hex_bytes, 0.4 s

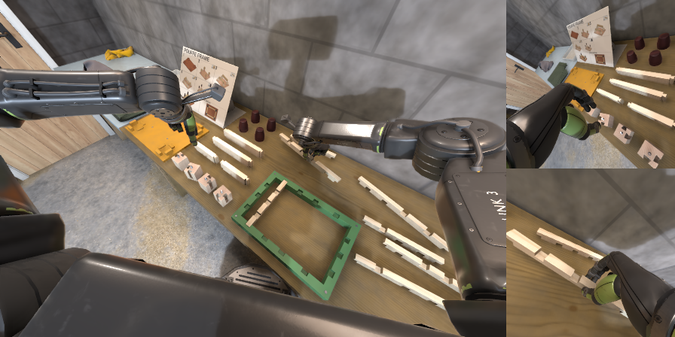R 232 527 468, 0 100 0, 80 0 60, 13, tips 16 32 125, 20 61 126, 4 60 125, -10 40 67, -21 39 59. L -181 348 384, 0 100 0, 33 0 -95, 28, tips 15 -25 125, 23 -68 126, 7 -68 126, -10 -40 66, -22 -39 60. Base. Camera 602, 0 80 60, 100 0 0

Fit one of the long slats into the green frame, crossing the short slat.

6F863A6F37FC816C6CFF08008008008008008008008008008008008008008008008038077F9800800800B5F800800800800800800800800800800800800800800800800800800
